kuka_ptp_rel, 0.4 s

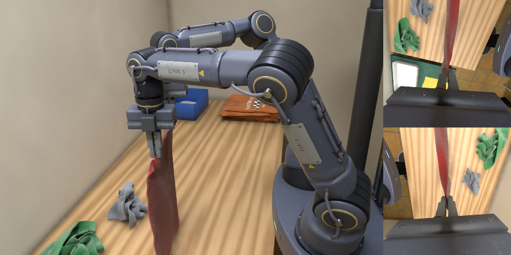R joints -9 30 22 74 -28 89 -58, 490 -108 403, 0 0 -100, 100 0 0, 5. L joints -16 28 11 75 -23 87 -61, 489 112 402, 0 0 -100, -100 0 0, 4. Torso joints 576. Base. Camera 287 847 809, 13 -90 -41, -99 -12 -5

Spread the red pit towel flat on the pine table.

R: PTP_REL {A1 0.01, A2 -0.01, A3 0.00, A4 0.13, A5 0.00, A6 -0.12, A7 0.05}
R: GRIP(4.2)
L: GRIP(5.9)
